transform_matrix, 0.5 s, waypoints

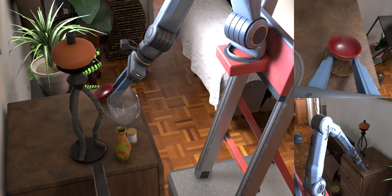R 567 113 23, 59 -15 -79, -25 -97 1, 44. Camera 720 1493 1014, -15 -79 -59, -97 22 -4
matrix: 0.771 -0.247 0.587 0.567 -0.192 -0.969 -0.155 0.113 0.607 0.007 -0.795 0.023; gripper: 0.044

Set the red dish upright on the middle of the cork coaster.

matrix: 0.774 -0.247 0.583 0.529 -0.196 -0.969 -0.150 0.122 0.602 0.002 -0.798 0.025
